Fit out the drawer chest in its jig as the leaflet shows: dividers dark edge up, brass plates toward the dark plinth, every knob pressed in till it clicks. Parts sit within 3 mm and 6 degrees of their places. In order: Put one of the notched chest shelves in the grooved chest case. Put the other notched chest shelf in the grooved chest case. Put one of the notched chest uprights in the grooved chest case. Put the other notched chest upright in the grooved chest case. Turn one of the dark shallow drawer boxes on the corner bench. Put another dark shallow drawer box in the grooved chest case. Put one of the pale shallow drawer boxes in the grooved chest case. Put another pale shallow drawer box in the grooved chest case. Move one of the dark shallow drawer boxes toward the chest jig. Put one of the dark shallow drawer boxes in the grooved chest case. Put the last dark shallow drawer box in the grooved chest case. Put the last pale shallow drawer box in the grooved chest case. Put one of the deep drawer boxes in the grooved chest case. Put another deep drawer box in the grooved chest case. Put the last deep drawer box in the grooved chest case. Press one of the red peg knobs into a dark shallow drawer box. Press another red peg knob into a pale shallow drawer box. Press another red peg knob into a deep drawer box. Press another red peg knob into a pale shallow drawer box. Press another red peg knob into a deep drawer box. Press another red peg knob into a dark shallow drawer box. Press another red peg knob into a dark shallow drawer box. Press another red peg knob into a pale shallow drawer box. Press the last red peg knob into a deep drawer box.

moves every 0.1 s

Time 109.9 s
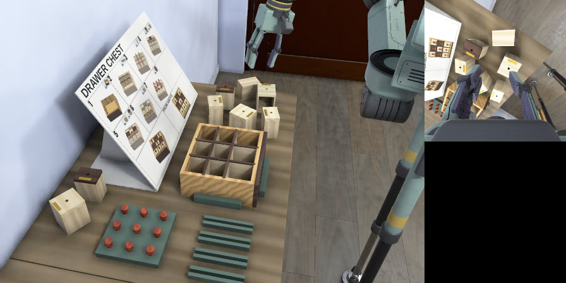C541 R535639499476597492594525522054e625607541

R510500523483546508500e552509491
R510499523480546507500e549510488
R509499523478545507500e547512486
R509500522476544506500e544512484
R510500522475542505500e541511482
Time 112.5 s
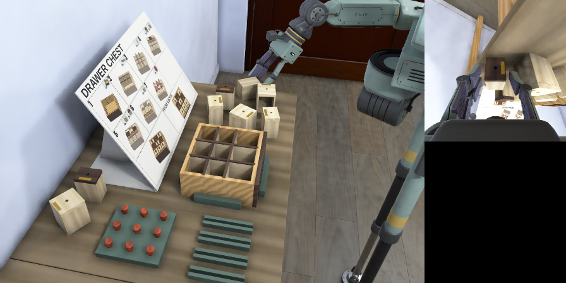C541 R538667517443580479534500406054e664624530

R496505498
hold
hold
R500500501500500500476
hold
hold
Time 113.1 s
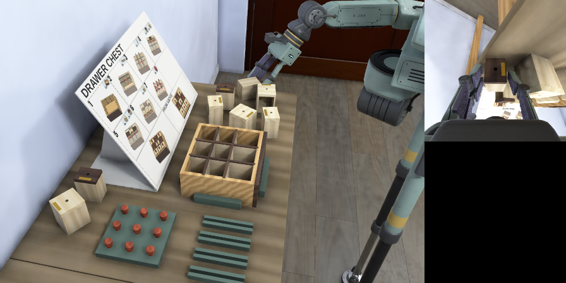C541 R537668516443580480534500406045e663623531

hold
hold
hold
hold
hold
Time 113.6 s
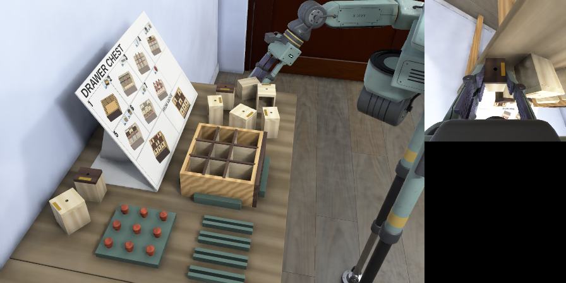C541 R537668516443580480534500406039e663623531

R500498499
R500491500
R500484500
R500482500
R500485499
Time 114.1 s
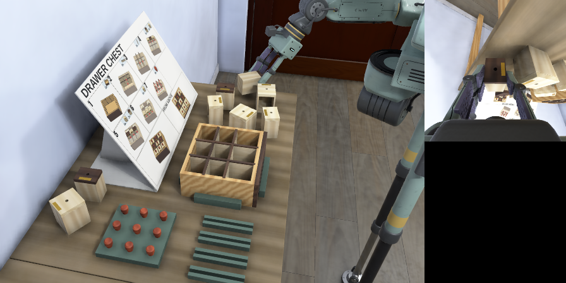C541 R537662516443580480534500406039e663622530

R500491500
hold
hold
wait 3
R499500501
hold
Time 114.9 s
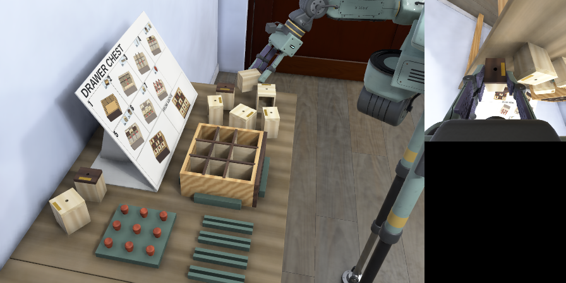C541 R537660516443580480534500406039e662621530

hold
hold
Re500505502
Re498515506
Re497520508
R500499500e495523509
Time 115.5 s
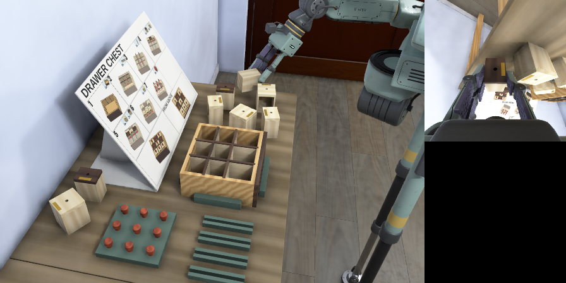C541 R537661516443580480534500406039e661626532

R500490500500500499500
R500482500501500497500
R501481500504500489500
R501486500506500481500
R501492500508500476500e457456508
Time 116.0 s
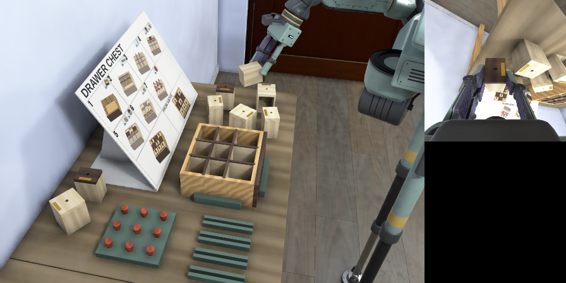C541 R538654517455588484534500406039e654617535

R501496501507502476500e452473512
R499497501503513479500e454488514
R497498501498527482500e458498514
R495499501492538489500e476504509
R494500501488544496500e492512507
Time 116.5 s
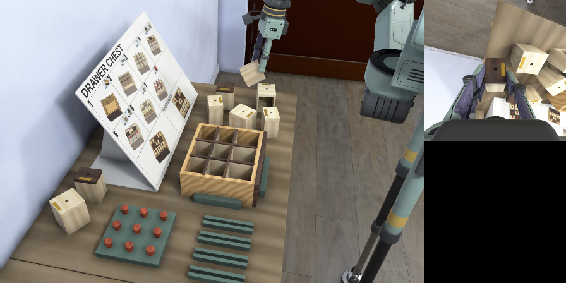C541 R537652517484598492500492400039e633611540

R494499501485546501500e506514504
R493499501483546503500
R493499501480547504500
R493500501479546504500
R493499501476545503500
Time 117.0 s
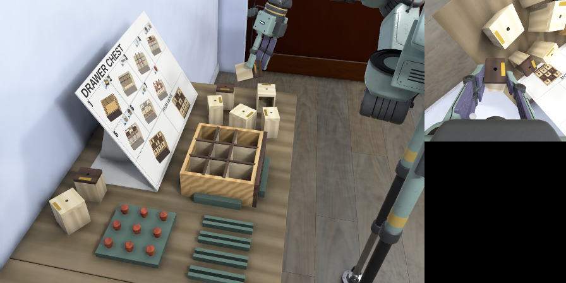C541 R533652517469593480429463440039e640614539

R492499501474544502500
R492499500472542500500
R493499500470542499500
R493500501468540498500
R493501502466538497500
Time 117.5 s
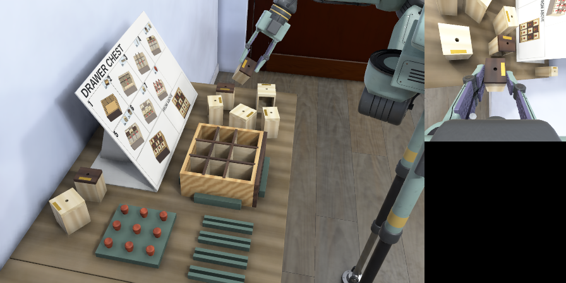C541 R529652518448579467415456528039e651614535

R493502501465536496500
R493503501464533495500
R495508501468527495500
R496514501475520496500
R498517500486511497500
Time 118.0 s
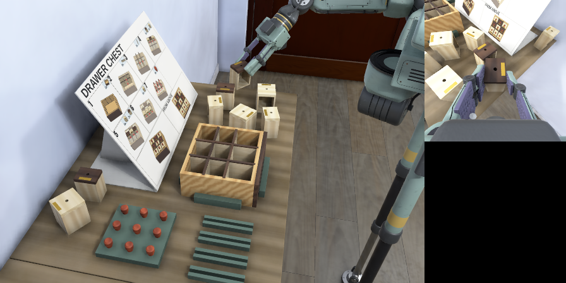C541 R526655518434562457443496582039e656616533

R499517500
R500511500
R500505500501500500500
hold
hold
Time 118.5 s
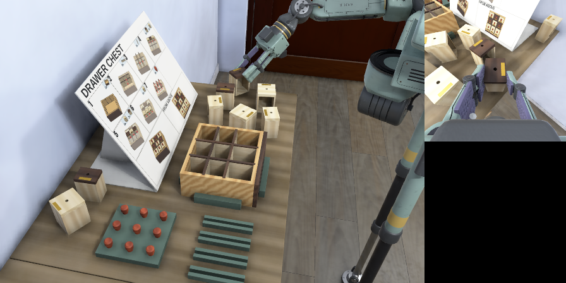C541 R526660518433561457446500584039e656618533

R500503500
R500506500
R500507500
R500506500
hold
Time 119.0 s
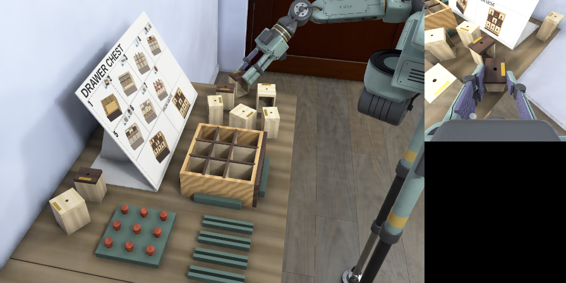C541 R526662518433561457446500584039e656618534

hold
hold
R500500500500500500515
hold
hold
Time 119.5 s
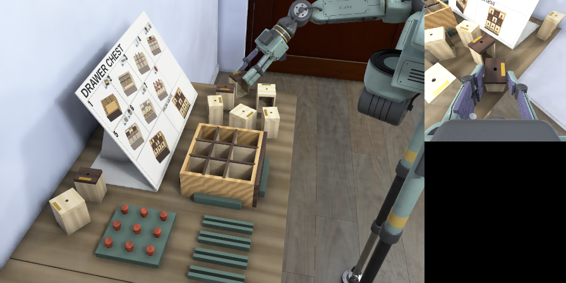C541 R526663518433561457446500584046e656618534

hold
hold
hold
Re502511503
Re503520505
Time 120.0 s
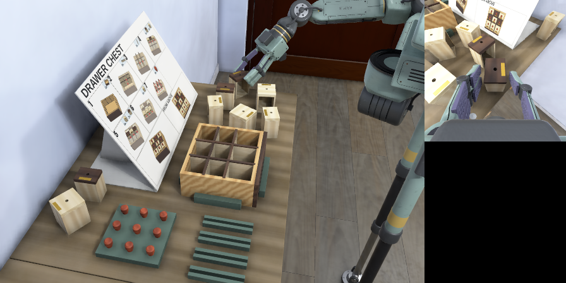C541 R526663518433561457446500584054e656620534

Re502527507
R500500500e501529507
Re501528506
R505496503e504522502
R511490507
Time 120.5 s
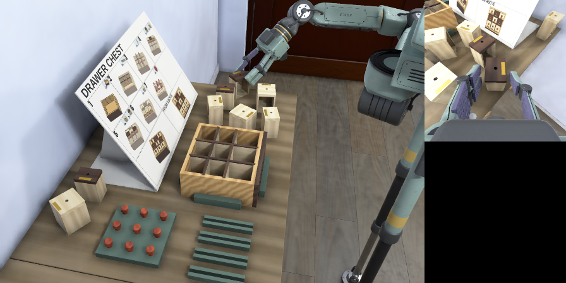C541 R527662519433561457446500584054e657633537

R514481509
R513473509
R507470504503499498500
R500470500507498494500
R493479496512495489500e475458504
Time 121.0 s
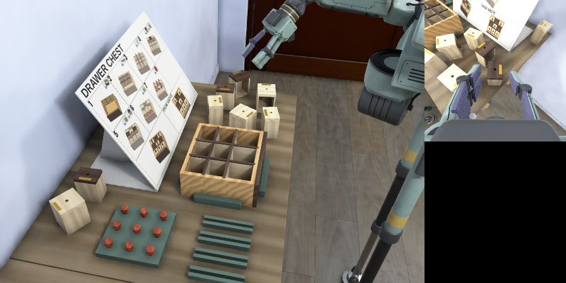C541 R531648521437567461445497583054e659626534

R490489494516493485500e465456506
R490498493518492483500e460458505
R490500494518492483500e456466505
R490501494518491482500e450477509
R490501494517491481500e446486510
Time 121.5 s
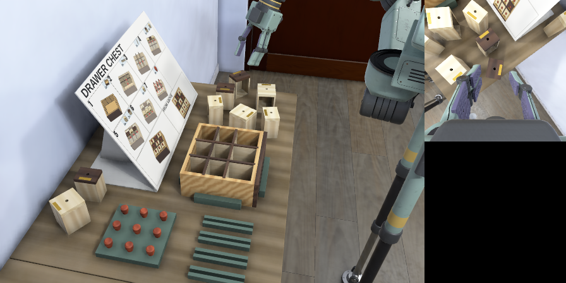C541 R526647518467592479431492572054e638607538

R490501494516491480500e441489509
R491501494515491481500e441493506
R491501494513491482500e445496504
R493501495511492485500e453500502
R496500497507496491500e471501500
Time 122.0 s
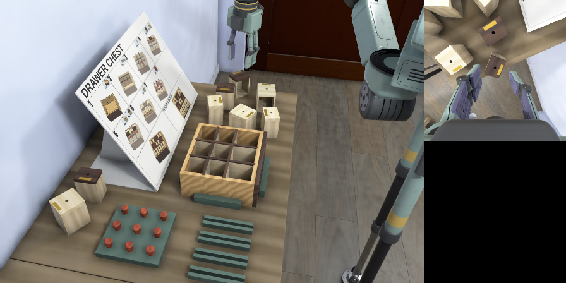C541 R521647515498600499419499559054e609604540

R498500499503498496500
hold
hold
R497503494500496500511
R492505488500490500500
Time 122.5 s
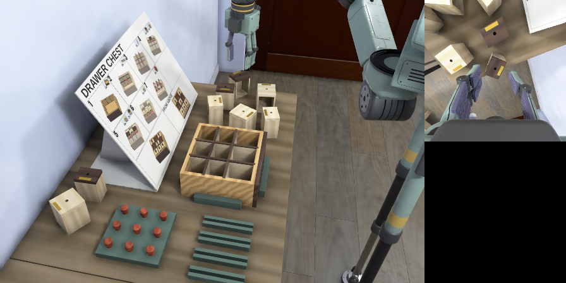C541 R520647514500600500417500555055e605605540

R486508479500482500500
R482510474500477500500
R481511471500476500500
R483510474500478500500
R488507481500484501500
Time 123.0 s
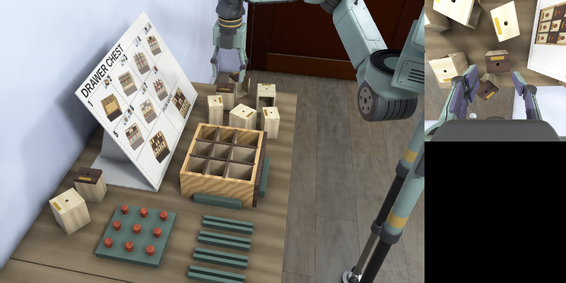C541 R512652501500600500402500520065e592608540

R493504489500490501500
R496501495
hold
R500500500500500500500
hold
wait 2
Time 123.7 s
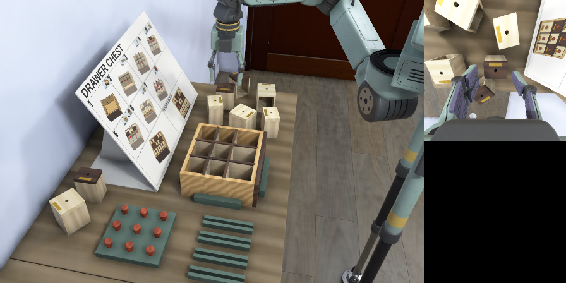C541 R511653499500600500401500514065e590609540

R499507500e498507503
R499514499
R500517499499499500500
R500513499
R500507500
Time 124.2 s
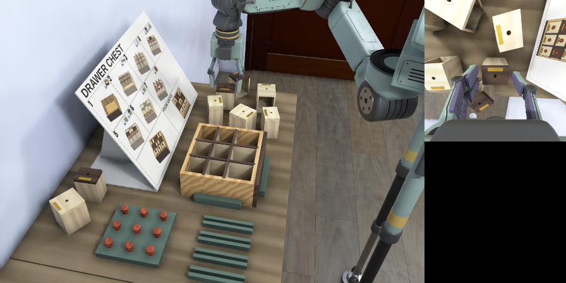C541 R510659499500600500401500513065e589612541

hold
hold
R500500500500500500476
hold
hold
hold
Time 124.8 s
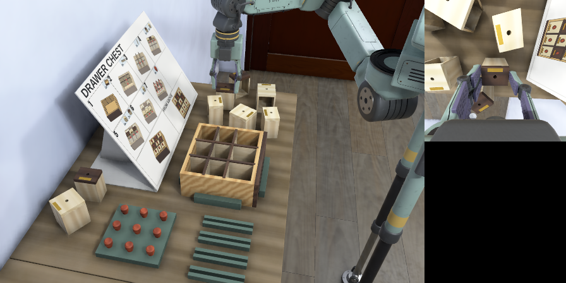C541 R510659499500600500401500513052e589613541

hold
hold
hold
hold
R500493500
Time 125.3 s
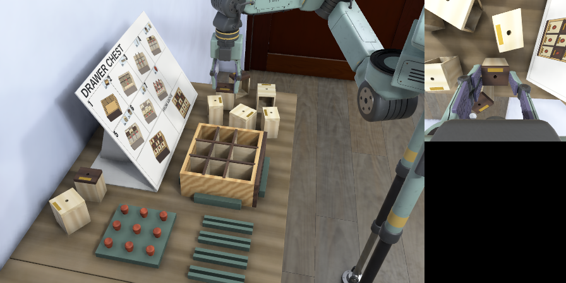C541 R510659499500600500401500513051e589613541

R500482500
R500468500
R500456500
R500456500
R500466500
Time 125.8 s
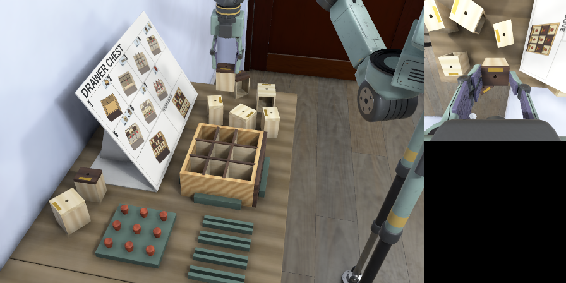C541 R510641499499600500401499513051e589605538

R500481500
R500492500
hold
hold
hold
R498500491500494500500
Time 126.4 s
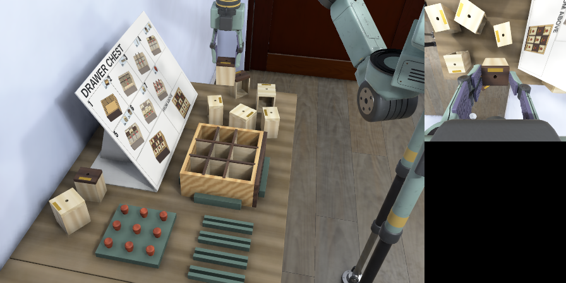C541 R510638499500600500401500513051e589602536

R495500479500487500500
R491500462501477500500e472504492
R489499450501469500500
R487499441500464500500
R486499438500462500500
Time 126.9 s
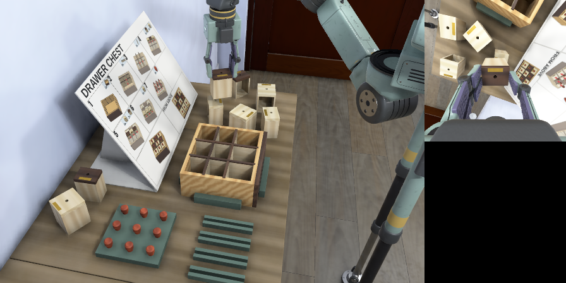C541 R506637479500600501405500470051e574603531

R485500436500461500500
R485500436500461501500
R485499436499461501500e454507465
R486500437499461500500e455509461
R487501443500464500500
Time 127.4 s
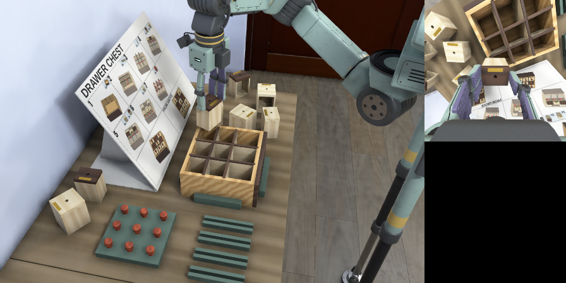C541 R499637445500600501448501415051e550606513

R489502450500469501500
R492504465500478501500
R495506480499488500500
R498505492499495500500
hold
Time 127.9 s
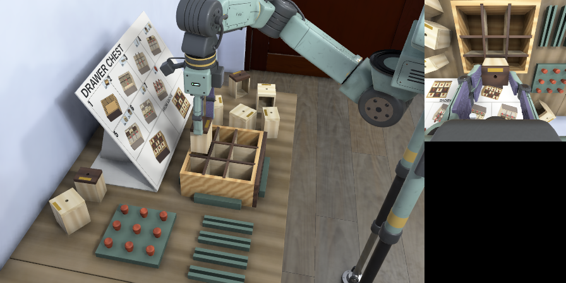C541 R495639429500600501480501402051e540608501

hold
hold
R500504501499500499500
R499508501
R499507501499500499500
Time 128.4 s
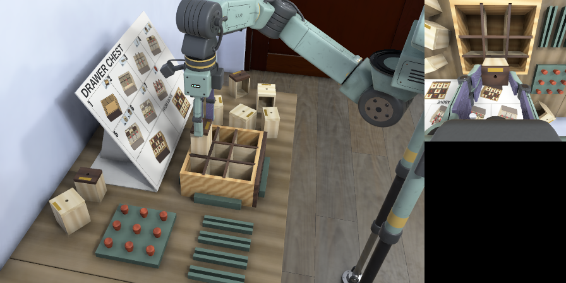C541 R495641429500600500481500402051e540609502

R500502500
hold
hold
R500509500
R500519500
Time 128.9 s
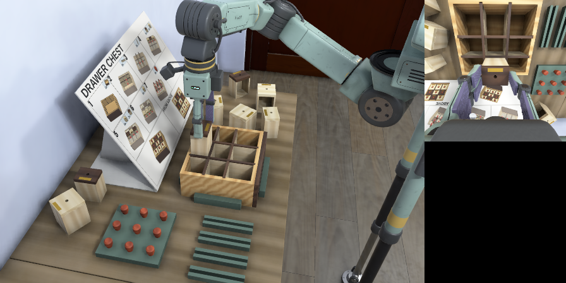C541 R495643429501600499481499402051e540610502

R500527500
R500529500
R500524500
R500518500
R500509500
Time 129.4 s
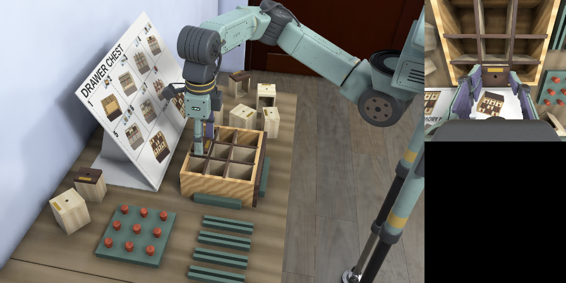C541 R495655429501600499481499402051e539615505

hold
hold
R500500500500500500514
R500500500500500500508
hold
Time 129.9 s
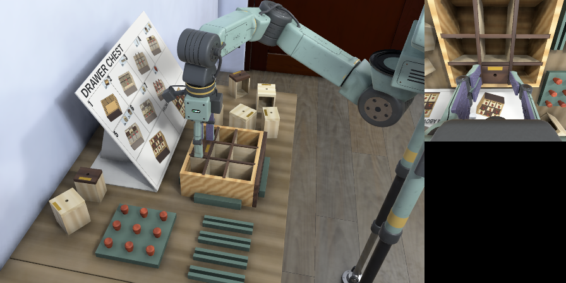C541 R495656429501600499480499402058e539616505

hold
R501499501
R507495506500499500500
R516491513500498500506e509500514
R529493524500496500500e518503527
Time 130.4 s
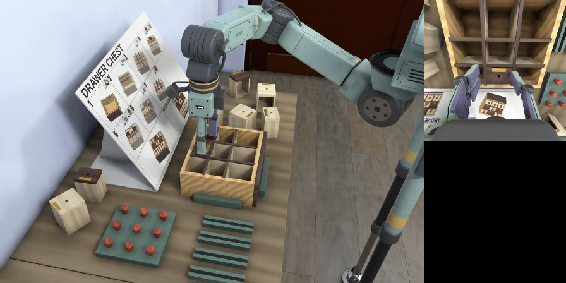C541 R498654431500600499482499402060e541615508

R541496534500494500500e528505538
R546499539500492500500e538501542
R549499541500492500500e548493541
R550500541501492499500e550497539
R550500541501493499500e555498537
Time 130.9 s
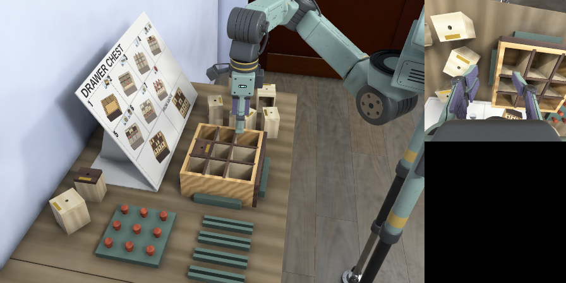C541 R521653451499600499494499400065e562615529

R546500538500493499500e556498531
R544500535500493499500e555502527
R532500526501495499500e542501517
R520500517501497499500e532494508
R510500508e519492503
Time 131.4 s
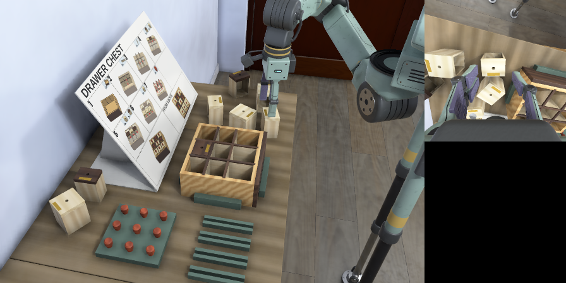C541 R540653467499600500504500400065e587615541

Re506495500
R500500500
hold
R500501500
R500507500
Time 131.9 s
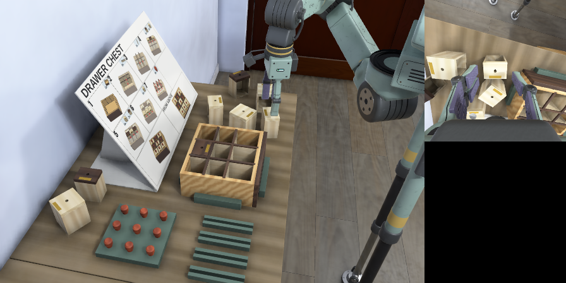C541 R541653467500600500504500400065e588614541

R500513500
R500515501
R500512500
R500507500
R500502500500499500500
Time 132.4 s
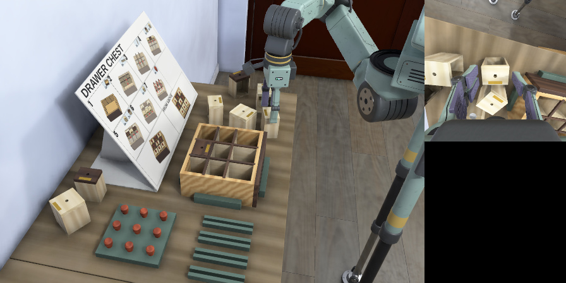C541 R541659467500600500505500400065e588616542

hold
R500500500500500500476
hold
hold
hold
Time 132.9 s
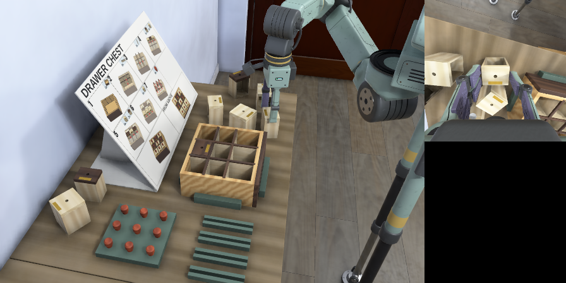C541 R541659467500600500505500400052e588616542

hold
hold
hold
hold
R500498500
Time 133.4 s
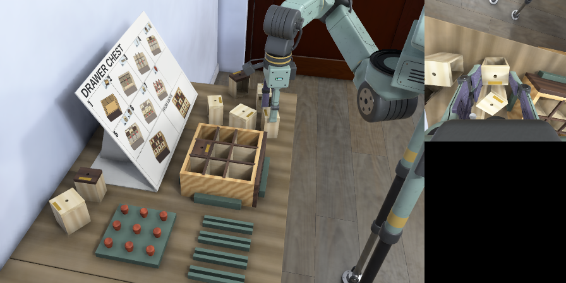C541 R541659467500600500505500400051e588616542

R500488500
R500475500
R500461500
R500454500
R500460500
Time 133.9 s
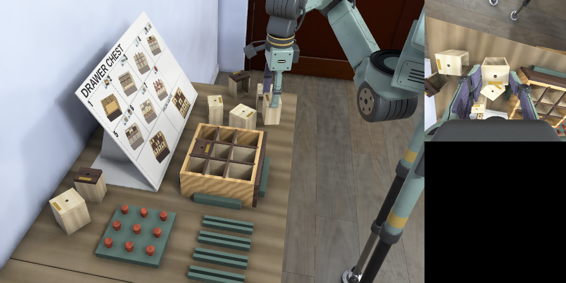C541 R541645467499600500505500400051e589610540

R500473499
R500487500
hold
hold
hold
